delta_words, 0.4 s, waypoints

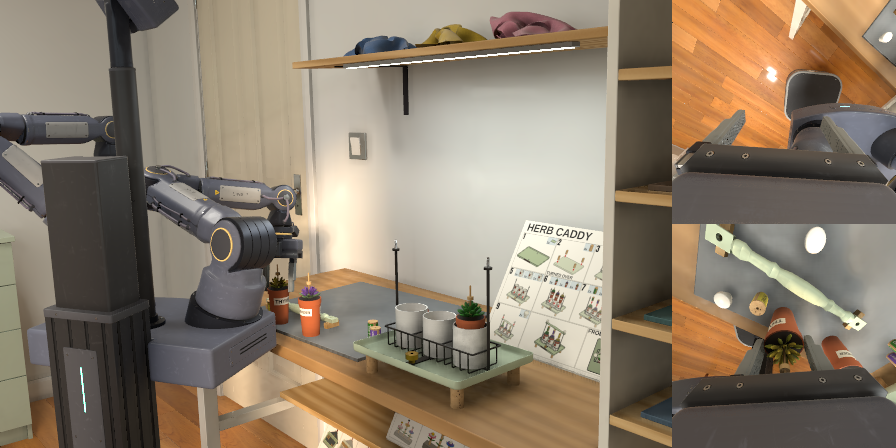R -163 463 1802, -5 98 -21, 96 0 -27, 56. L -574 276 1835, 0 100 0, 92 0 -39, 110. Base. Camera 564, -1 17 99, 100 4 0

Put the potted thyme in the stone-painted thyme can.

R up 13 away 1 tipaway 0 close 7 L tipaway 0
